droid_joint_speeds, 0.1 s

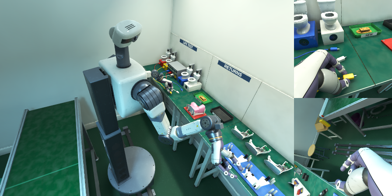R joints 16 3 55 131 -55 -90 128, 213 -652 250, 27 -92 -28, -88 -12 -45, 12, tips 15 28 124, 15 66 125, 6 43 74, -10 41 66, -22 39 59. L joints 21 40 -33 96 63 -47 25, 552 154 31, -10 -57 -82, -99 16 1, 0, tips 15 -35 124, 17 -57 126, 7 -44 66, -10 -41 58, -21 -40 53. Torso joints 723. Base. Camera -254 -710 894, 42 66 -63, 84 -55 -2

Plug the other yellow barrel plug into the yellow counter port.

[0.00, 0.00, 0.00, -0.01, 0.00, 0.00, 0.00, 0.88, 0.000, 0.000, 0.000, 0.000, 0.000, 0.000, 0.000, 0.000, 0.000, 0.000, 0.000, 0.000, 0.000, 0.000, 0.000, -0.21, -0.03, 0.30, 0.33, -0.89, -0.17, 1.30, 1.00, 0.000, 0.015, 0.005, -0.002, -0.015, 0.005, 0.000, 0.000, 0.000, 0.000, 0.000, 0.000, 0.000, 0.000, 0.000, 0.000, 0.000, 0.000, 0.00]
